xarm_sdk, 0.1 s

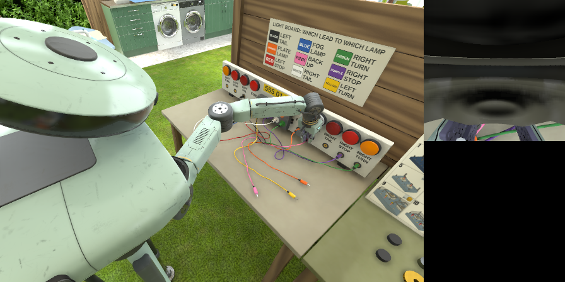R 940 -20 890, 36 0 -93, 1 -100 0, 13. Base. Camera 136 -345 1559, 43 60 -68, 81 -59 -1
arm.set_servo_cartesian([939.8, -20.1, 890.1, -179.9, -21.0, 0.5])
arm.set_gripper_position(93)
base.move(0.0, 0.0, 0.0)

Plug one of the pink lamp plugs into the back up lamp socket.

arm.set_servo_cartesian([947.3, -20.5, 892.5, -179.9, -23.4, 0.5])
arm.set_gripper_position(0)
base.move(0.1, 0.0, 0.0)
